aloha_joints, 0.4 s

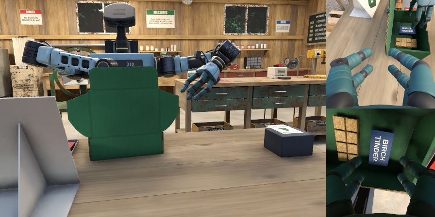R joints 106 26 -106 100 -77 78 -34, 455 -57 86, 2 2 -100, 24 -97 -1, 67, tips 19 -42 131, 19 42 131, -19 42 131, -19 -41 131. L joints 109 65 -104 89 -42 63 -156, 551 223 216, 24 -73 -64, -97 -23 -11, 29, tips 18 23 131, 19 -23 131, -19 -23 131, -19 23 131. Torso joints 604. Base. Camera 1383 -17 334, -97 17 -20, 17 99 -1
[1.910, 1.138, -1.809, 1.548, -0.727, 1.095, -2.718, 0.26, 0.018, 0.023, 0.131, 0.019, -0.023, 0.131, -0.019, -0.023, 0.131, -0.019, 0.023, 0.131, 1.858, 0.462, -1.855, 1.737, -1.349, 1.359, -0.590, 0.60, 0.019, -0.042, 0.131, 0.019, 0.042, 0.131, -0.019, 0.042, 0.131, -0.019, -0.041, 0.131, 0.604, 0.000, 0.000, 0.000]

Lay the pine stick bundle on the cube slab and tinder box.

[1.910, 1.138, -1.809, 1.547, -0.728, 1.095, -2.717, 0.26, 0.018, 0.023, 0.131, 0.019, -0.023, 0.131, -0.019, -0.023, 0.131, -0.019, 0.023, 0.131, 1.899, 0.606, -1.794, 1.786, -1.317, 1.453, -1.030, 0.60, 0.019, -0.042, 0.131, 0.019, 0.042, 0.131, -0.019, 0.043, 0.131, -0.019, -0.042, 0.131, 0.604, 0.000, 0.000, -0.001]
